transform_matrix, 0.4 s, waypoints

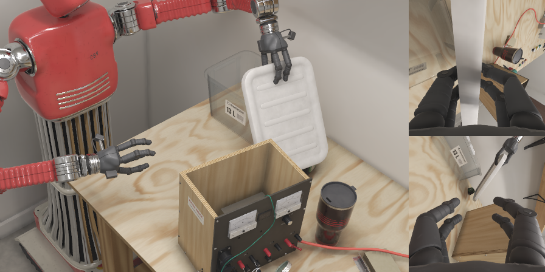R 528 -54 1105, 28 95 -13, 39 1 92, 61, tips 18 -39 147, 18 38 147, -18 38 147, -18 -39 147. L 619 410 1224, 52 -13 -84, 82 -17 54, 0, tips 18 5 145, 18 -7 146, -18 -7 146, -18 5 145. Camera 1563 -811 2309, -54 52 -66, 67 75 4
right matrix: -0.876 0.390 0.283 0.528 0.312 0.014 0.950 -0.054 0.367 0.921 -0.134 1.105; gripper: 0.061; thumb: 0.018 -0.039 0.147; index: 0.018 0.038 0.147; middle: -0.018 0.038 0.147; ring: -0.018 -0.039 0.147
left matrix: 0.213 0.824 0.524 0.619 0.977 -0.172 -0.128 0.410 -0.015 0.540 -0.842 1.224; gripper: 0.000; thumb: 0.018 0.005 0.145; index: 0.018 -0.007 0.146; middle: -0.018 -0.007 0.146; ring: -0.018 0.005 0.145

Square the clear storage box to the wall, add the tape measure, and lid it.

right matrix: -0.796 0.550 0.254 0.563 0.241 -0.098 0.966 0.029 0.556 0.830 -0.054 1.140; gripper: 0.062; index: 0.018 0.039 0.147; middle: -0.018 0.039 0.147
left matrix: 0.182 0.800 0.572 0.596 0.983 -0.153 -0.099 0.395 0.009 0.580 -0.815 1.273; thumb: 0.018 -0.026 0.122; index: 0.018 0.039 0.106; middle: -0.018 0.042 0.097; ring: -0.018 -0.043 0.098
